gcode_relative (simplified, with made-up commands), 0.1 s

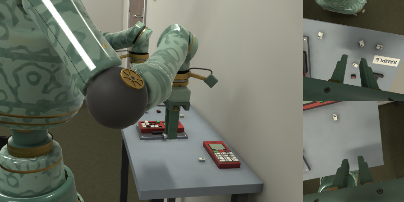R 358 -208 879, 1 0 -100, 1 -100 0, 20. L 331 173 847, 0 -1 -100, 5 100 -1, 27. Base. Camera 160 -924 1196, 19 93 -31, 98 -18 6

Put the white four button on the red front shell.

T2 G91 G1 X-5.6 Y17.1 Z-3.3 A0.1 B0.0 C-0.3 S27.0
